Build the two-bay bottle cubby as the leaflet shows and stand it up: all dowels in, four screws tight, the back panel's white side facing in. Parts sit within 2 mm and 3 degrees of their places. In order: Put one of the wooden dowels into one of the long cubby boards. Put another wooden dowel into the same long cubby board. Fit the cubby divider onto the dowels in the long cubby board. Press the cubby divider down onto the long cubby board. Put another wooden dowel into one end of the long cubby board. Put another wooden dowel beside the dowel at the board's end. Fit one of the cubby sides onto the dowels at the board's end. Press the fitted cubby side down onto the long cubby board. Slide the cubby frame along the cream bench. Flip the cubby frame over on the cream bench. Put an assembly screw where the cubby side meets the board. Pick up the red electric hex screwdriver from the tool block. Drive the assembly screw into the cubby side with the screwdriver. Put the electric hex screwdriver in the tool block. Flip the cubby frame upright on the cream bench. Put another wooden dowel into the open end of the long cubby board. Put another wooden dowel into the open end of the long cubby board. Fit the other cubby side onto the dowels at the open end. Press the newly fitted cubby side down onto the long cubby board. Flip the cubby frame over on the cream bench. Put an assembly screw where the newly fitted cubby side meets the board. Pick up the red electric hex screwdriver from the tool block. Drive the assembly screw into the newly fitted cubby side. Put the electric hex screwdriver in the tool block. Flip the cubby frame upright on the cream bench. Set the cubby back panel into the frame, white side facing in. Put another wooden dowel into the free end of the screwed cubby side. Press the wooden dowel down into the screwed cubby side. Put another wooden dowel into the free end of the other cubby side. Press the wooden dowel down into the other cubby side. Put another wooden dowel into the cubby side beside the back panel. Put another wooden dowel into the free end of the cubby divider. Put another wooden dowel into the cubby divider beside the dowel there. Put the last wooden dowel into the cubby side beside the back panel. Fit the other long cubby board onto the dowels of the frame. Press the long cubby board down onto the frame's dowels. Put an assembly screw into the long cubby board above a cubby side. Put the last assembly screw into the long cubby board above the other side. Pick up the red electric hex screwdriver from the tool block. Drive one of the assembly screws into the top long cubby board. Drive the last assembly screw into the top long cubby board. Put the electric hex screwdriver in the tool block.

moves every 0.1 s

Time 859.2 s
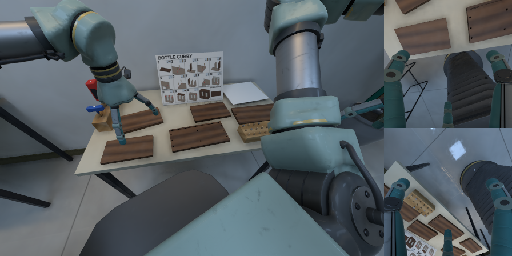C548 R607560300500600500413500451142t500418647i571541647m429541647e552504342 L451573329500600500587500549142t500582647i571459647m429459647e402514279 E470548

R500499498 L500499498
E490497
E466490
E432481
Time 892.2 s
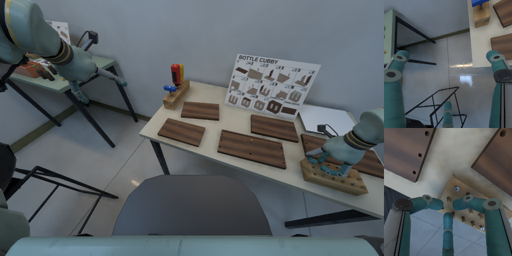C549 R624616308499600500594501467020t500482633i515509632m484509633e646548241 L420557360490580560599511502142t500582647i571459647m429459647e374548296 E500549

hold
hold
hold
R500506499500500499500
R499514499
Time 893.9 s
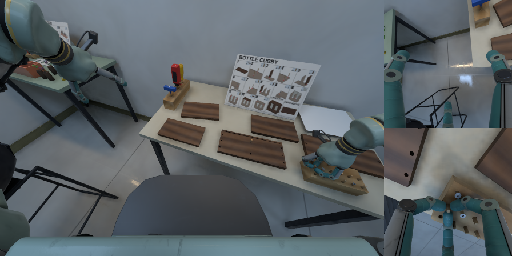C549 R624624307500600500594500466009t500488633i511506633m489506633e646550242 L420557360490580560599511502142t500582647i571459647m429459647e374548296 E500549

Rt500504500i496498500
Rt500500499i499500499m501499499
Rt500508493i488493490m511493490
Rt500516486i479488478m521488478
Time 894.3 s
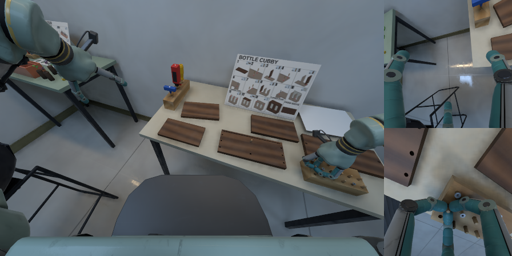C549 R624624307500600500594500466004t500490632i509505632m492505632e646550242 L420557360490580560599511502142t500582647i571459647m429459647e374548296 E500549

Rt500521481i474485470m526485469
R499493499t500521482m526486471
R499484499m526485471
R498474499
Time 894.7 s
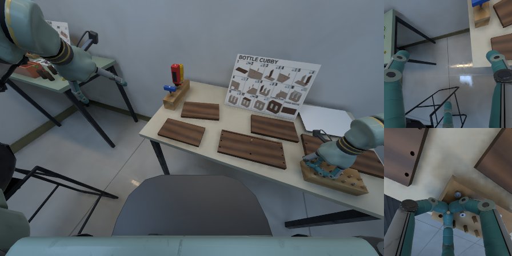C549 R624622307500600500594500466002t500491631i508505631m493505632e646550241 L420557360490580560599511502142t500582647i571459647m429459647e374548296 E500549

R496467500t500520482
R490469502
R481477506
R472487509500501500500
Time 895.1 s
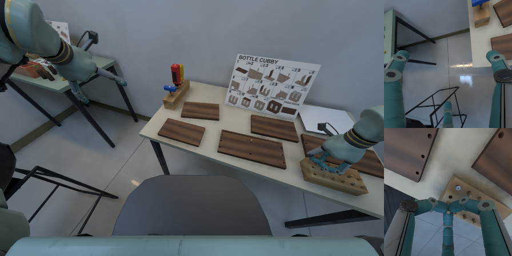C549 R622613308500600500594500466002t500491631i508505632m492505632e646549242 L420557360490580560599511502142t500582647i571459647m429459647e374548296 E500549

R467495511
R465499512
R463501512
R462502512
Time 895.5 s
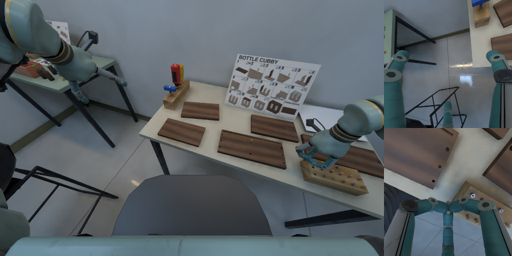C549 R612613312500600500594500465002t500491632i508505632m492505632e645556250 L420557360490580560599511502142t500582647i571459647m429459647e374548296 E500549

R461503512
R462504513500501500500
R462506513
R462506513
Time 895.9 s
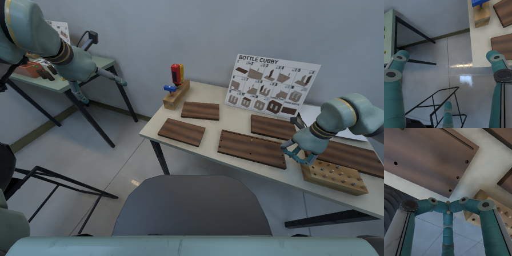C549 R600614316500600500593500465002t500491632i508505632m492505632e642563261 L420557360490580560599511502142t500582647i571459647m429459647e374548295 E500549

R462506512
R462507512
R463507512
R463508512
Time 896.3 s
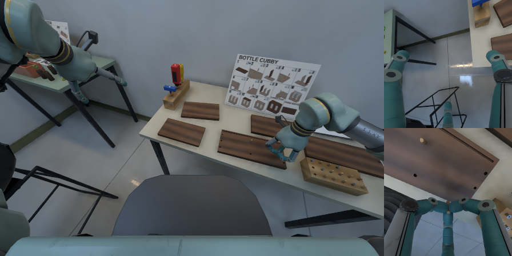C549 R588617321500600500593500464002t500491632i508505632m492505632e637569272 L420557360490580560599511502142t500582647i571459647m429459647e374548295 E500549

R464509513500501500500
R464510512
R465511512
R468513510
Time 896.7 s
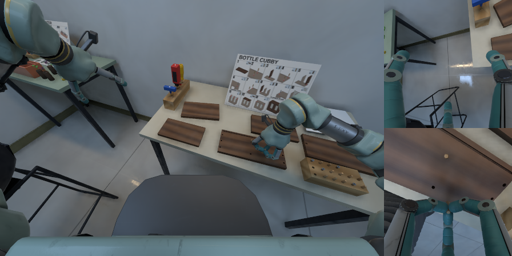C549 R577620325500600500593499463002t500491632i508505632m492505632e631574282 L420557360490580560599511502142t500582647i571459647m429459647e374548295 E500549

R472515509e482511522
R479513506501501500500
R488508504
hold
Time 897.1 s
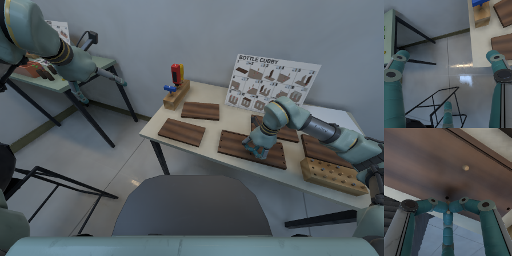C549 R570625328500600500593500463002t500491632i508505632m492505632e626577287 L420557360490580560599511502142t500582647i571459647m429459647e374548295 E500549

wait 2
R500499499
hold
R500501499
R500504499
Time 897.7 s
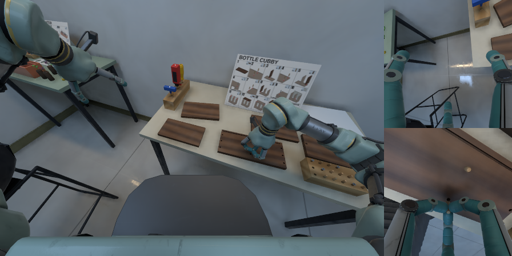C549 R569625328500600500593500463002t500491632i508505632m492505632e626577288 L420557360490580560599511502142t500582647i571459647m429459647e374548295 E500549

R501507499500500501500
R501508498
R501506498
R500504499
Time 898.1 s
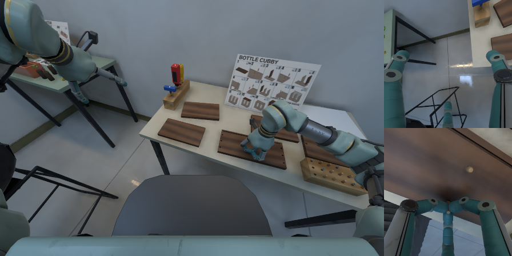C549 R569628328500600500593500463002t500491632i508505632m492505632e626579287 L420557360490580560599511502142t500582647i571459647m429459647e374548295 E500549

R500502501500500500500
R500502500
R500504499
R499508499
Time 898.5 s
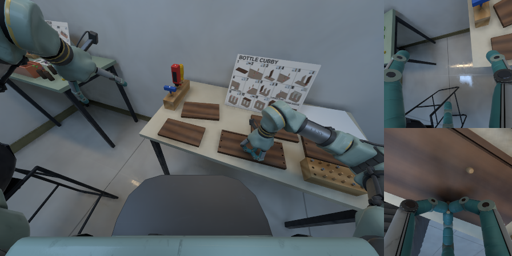C549 R570629328500600500593500463002t500491632i508505632m492505632e626579287 L420557360490580560599511502142t500582647i571459647m429459647e374548295 E500549

R499512499
R499514499
R500514499
hold
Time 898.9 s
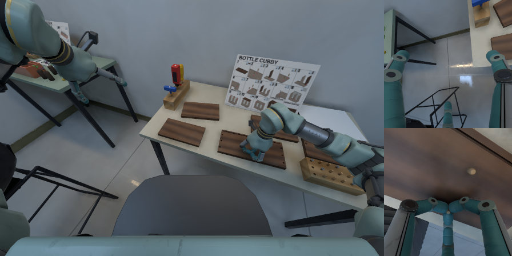C549 R570631328500600501593500463003t500491631i509506631m492505631e626580287 L420557360490579560599511502142t500582647i571459647m429459647e374548296 E500549

hold
hold
R500505499
R500501499t500516487i479487479m521487479
R500500499t500506496i491495494m509495494
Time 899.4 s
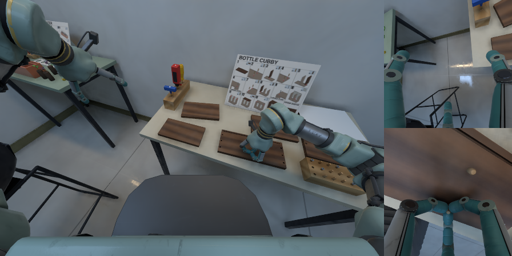C549 R570630328500600500593500463003t500491631i509505631m492505631e626580287 L420557360490580560599511502142t500582647i571459647m429459647e374548296 E500549

Rt500499500i500500501m500500501
Rt500498500i501501500m499501500
Rt500496500i503502500m497502500
Rt500496500i504502500m497502500
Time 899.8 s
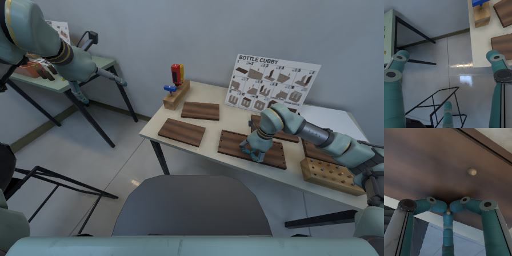C549 R569631328500600500593500463008t500488631i510507632m490506632e626580286 L420557360490580560599511502142t500582647i571459647m429459647e374548295 E500549

R500499498t500493500i506503500m494504500
Rt500495501
Ri503501501m496502501
hold
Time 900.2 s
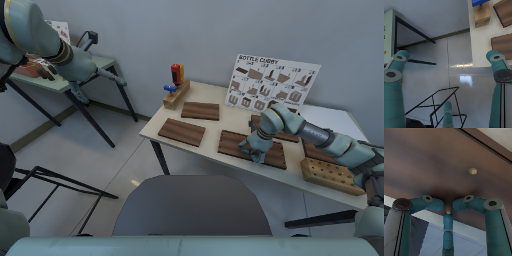C549 R569631328500600500593500463019t500483632i515509632m485509632e626580286 L420557360490580560599511502142t500582647i571459647m429459647e374548295 E500549

R500496499
R500485500
R500471500
R501460500
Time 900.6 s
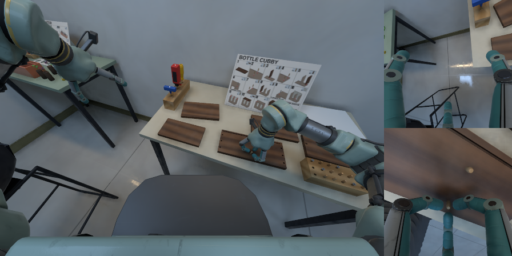C549 R569626328500600500593500463020t500482632i516509633m485509633e626578287 L420557360490580560599511502142t500582647i571459647m429459647e374548295 E500549

R502454500501500500500
R504453500502500500500
R507454500503500500500e505477503
R510456501503500501500e507478499
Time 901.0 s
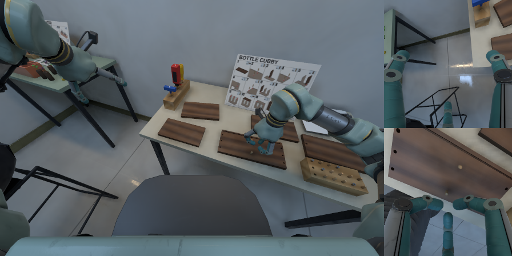C549 R571612328500600502593501463020t500482632i516509633m485509633e627570289 L420557360490580560599511502142t500582647i571459647m429459647e374548295 E500549

R513457502504500501500e507479497
R515458503504500501500
R516460503504500501500
R518461503504500501500
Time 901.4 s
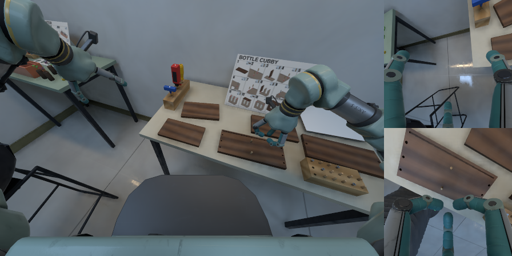C549 R575599329498600507593504463020t500482632i516509633m485509633e630563287 L420557360490580560599511502142t500582647i571459647m429459647e374548295 E500549

R520462503504500501500
R522462504505500500500
R523462505505500500500
R524463505505500501500
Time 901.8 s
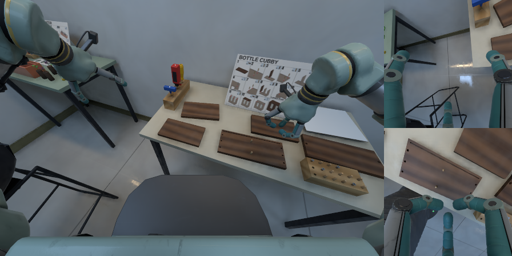C549 R582587331498599512593506463020t500482632i516509633m485509633e633556283 L420557360490580560599511502142t500582647i571459647m429459647e374548295 E500549

R525464505505500501500
R527465505505500501500
R527466506506500501500
R528467506506500501500
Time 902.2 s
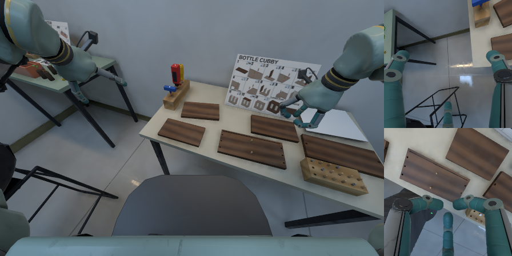C549 R590577333497598517593510464020t500482632i516509633m485509633e636550278 L420557360490580560599511502142t500582647i571459647m429459647e374548295 E500549

R527469506506500501500
R528471506506500501500
R528474506507500501500
R528479505508500501500
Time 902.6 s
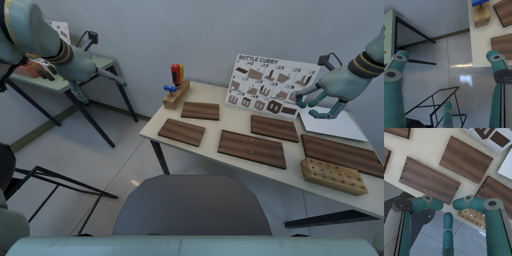C549 R599568336495597524592513464020t500482632i516509633m485509633e638547274 L420557360490580560599511502142t500582647i571459647m429459647e374548295 E500549

R527485505508500501500
R519491503506500500500
hold
hold
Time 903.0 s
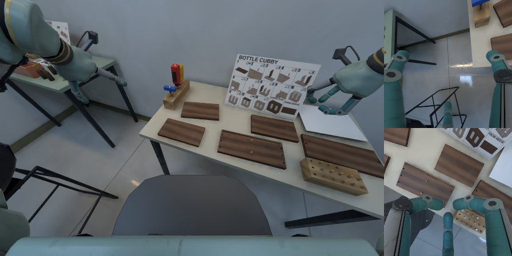C549 R605565337495595530592516465020t500482632i516509633m485509633e640546269 L420557360490580560599511502142t500582647i571459647m429459647e374548295 E500549

R501498499501500500500
hold
hold
R499499499
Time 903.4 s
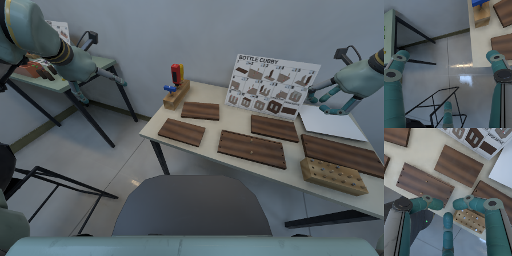C549 R605565337495595530592516466020t500482632i516509633m485509633e640546269 L420557360490580560599511502142t500582647i571459647m429459647e374548295 E500549

R499499499 Lt500505498i504498498m496498498
Lt500514492i512493493m488493493
Lt500523485i520489486m480489486
Lt500522483i520488484m480488484
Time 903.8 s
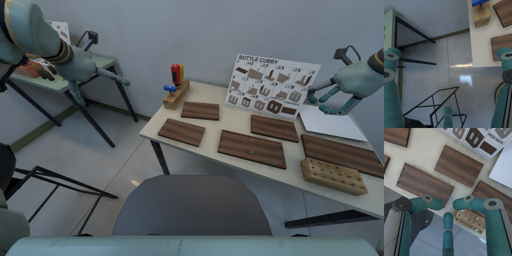C549 R605565337495595530592516466020t500482632i516509633m485509633e640546269 L420557360490580560599511502142t500600636i585451638m415451638e374548295 E500549

Lt500515488i514492488m486492488
hold
Lt500501498
hold
L501499498t500495503i496502503m504502503
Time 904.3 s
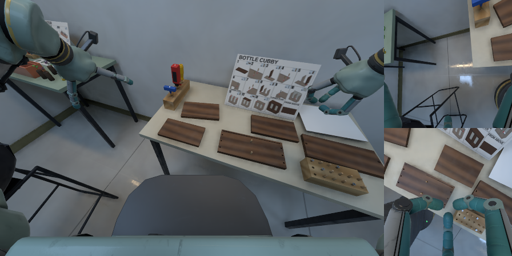C549 R605565337495595530592516466020t500482632i516509633m485509633e640546269 L420557360490580560599511502142t500609627i595445629m405445629e374548295 E500549

L509502496496501500500t500488510i488507509m512507509
L518505494493503500500t500488510
L527509494490504501500t500487510i490506508m510506508e513486515
L532513496490504501500t500488508i493504505m507504505e515483516
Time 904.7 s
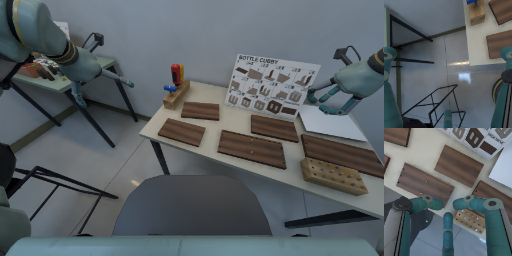C549 R605565337495595530592516465020t500482632i516509633m485509633e640546269 L424559358491583555599511499142t500596638i584452638m416452638e376546298 E500549

L534515498491504501500t500495503i494503504m506503504e516482516
L535517499491504500500t500497502i494503504m506503504e519484518
L537518500492504500500t500498501e519486518
L538520501492504500500i497502502m503502502e521487519
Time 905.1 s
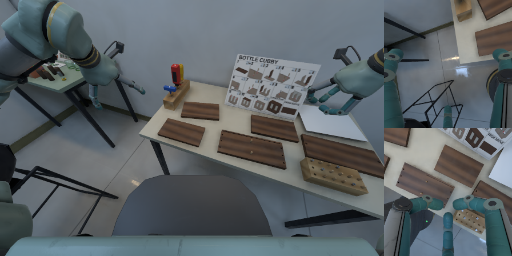C549 R605565337495595530592516466020t500482632i516509633m485509633e640546269 L435564358492588547599512494142t500590642i577455642m423455642e381541303 E500549

L538521502492504500500i496503502m504503502e524491521
L538521503492504500500t500487504i480512507m520512507
L538521503492504500500t500498501i495503502m505503502
L538521502493503500500t500502500i504497499m496497499
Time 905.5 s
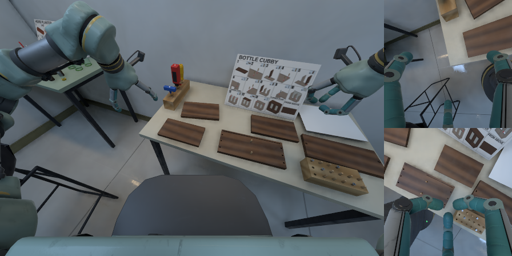C549 R605565337495595530592516465020t500482632i516509633m485509633e640546269 L447571359494592540599512489138t500581645i565463648m435463648e389538309 E500549

L537522502493503500500i511494496m489494496
L536522502493503500500i507496497m493496497
L536522502493504500500
L536522503493504499500
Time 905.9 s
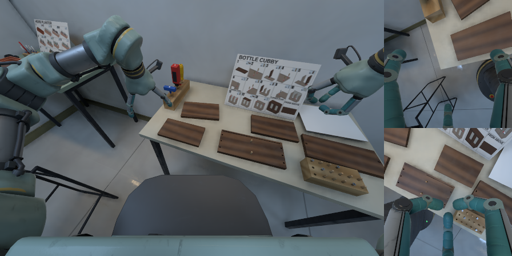C549 R605565337495595530592516466020t500482632i516509633m485509633e640546268 L459578359495595532598511484142t500587644i575457644m425457644e399540316 E500549

L537524503493504499500
L538525503493504499500
L538526502493504500500
L538527502493504500500e537520517
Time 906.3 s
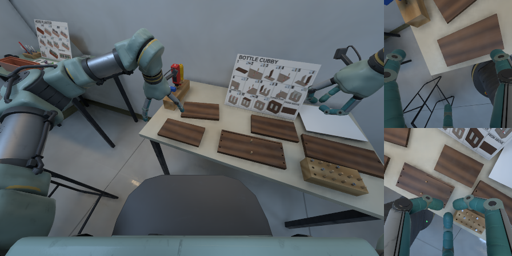C549 R605565337495595530592516465020t500482632i516509633m485509633e640546268 L471586360496597525597509479142t500587644i575457644m425457644e409544322 E500549

L536527502493503499500
L535527502494503499500
L533527501494503499500
L532527501494504499500
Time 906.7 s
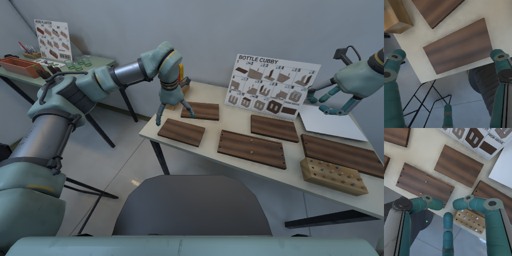C549 R605566337495595530592516465020t500482632i516509633m485509633e640546268 L483595361497598517597507475142t500587644i575457644m425457644e419551326 E500549

L531528500494504499500
L530528500494504499500
L529530499494503499500
L527531499494503499500
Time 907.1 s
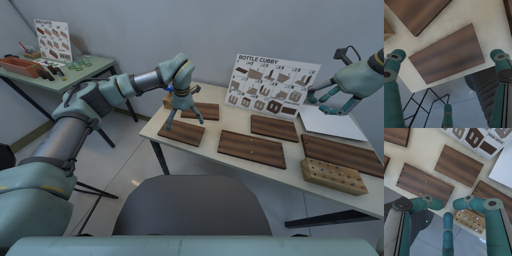C549 R605566337495595530592516465020t500482632i516509633m485509633e640546268 L492605361498599511596505471142t500587644i575457644m425457644e429556328 E500549

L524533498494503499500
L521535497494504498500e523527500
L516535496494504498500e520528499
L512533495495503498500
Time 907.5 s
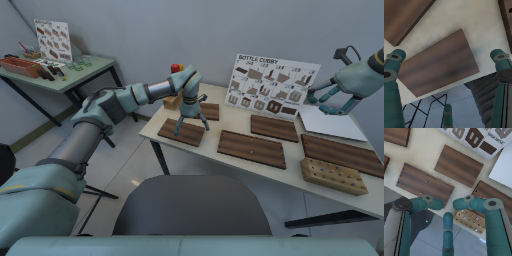C549 R605565337495595530592516465020t500482632i516509633m485509633e640546268 L500616360500600503594501467142t500587644i575457644m425457644e436563329 E500549

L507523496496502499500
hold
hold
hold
